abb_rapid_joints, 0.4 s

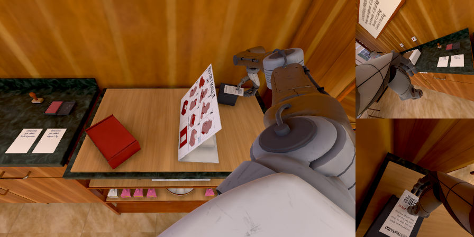R joints 44 72 -73 37 100 -69 116, 488 -826 95, 37 27 -89, -72 -53 -46, 39, tips 14 23 134, 25 78 135, 6 78 136, -11 79 131. L joints 6 88 -1 132 53 -63 57, 562 450 401, 21 2 -98, -97 -9 -21, 50, tips 13 -18 134, 25 -84 135, 7 -84 135, -11 -84 131. Torso joints 916. Base. Head -38 49. Camera 116 -49 724, 52 -40 -76, -61 -79 0
T_ROB_R: MoveAbsJ [44.1,72.3,-73.1,37.4,100.3,-68.6,116.4], vmax, fine, tool0;
T_ROB_R: g_MoveTo 38.9;
T_ROB_R: Set_thumb [14.1,23.2,134.3];
T_ROB_R: Set_index [25.1,78.1,135.5];
T_ROB_R: Set_middle [6.3,78.5,135.6];
T_ROB_R: Set_ring [-10.9,78.7,131.0];
T_ROB_L: MoveAbsJ [5.8,88.3,-0.6,131.9,52.5,-63.4,57.0], vmax, fine, tool0;
T_ROB_L: g_MoveTo 49.5;
T_ROB_L: Set_thumb [13.2,-18.0,134.4];
T_ROB_L: Set_index [24.8,-83.7,135.2];
T_ROB_L: Set_middle [6.7,-83.8,135.5];
T_ROB_L: Set_ring [-11.2,-84.3,131.1];
Set_torso [916.0];
Set_base [0.0,0.0,0.0];
Set_head [-37.7,48.9];

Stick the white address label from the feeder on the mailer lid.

T_ROB_R: MoveAbsJ [44.3,72.2,-73.0,37.1,100.3,-68.8,116.3], vmax, fine, tool0;
T_ROB_R: g_MoveTo 21.3;
T_ROB_R: Set_thumb [15.8,32.2,134.4];
T_ROB_R: Set_index [25.1,69.2,135.5];
T_ROB_R: Set_middle [6.3,68.5,135.6];
T_ROB_R: Set_ring [-11.6,71.6,131.0];
T_ROB_L: Set_thumb [13.4,-18.5,134.5];
T_ROB_L: Set_index [24.8,-83.0,135.7];
T_ROB_L: Set_middle [6.6,-84.0,135.5];
T_ROB_L: Set_ring [-11.1,-84.6,131.0];
